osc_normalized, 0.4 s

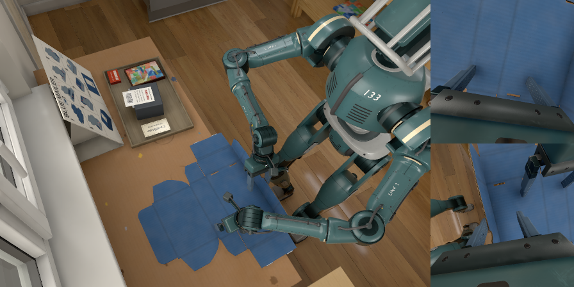R 421 35 69, 13 31 -94, 99 0 13, 61. L 553 88 18, 0 -37 -93, -100 0 0, 109. Base. Camera 865 383 1156, -30 -44 -85, -87 48 6

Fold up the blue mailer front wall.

[0.274, 0.002, -0.175, 0.002, 0.196, 0.001, -0.10, 0.000, 0.000, 0.000, 0.000, 0.000, 0.000, -1.00, 0.000, 0.000, 0.000]
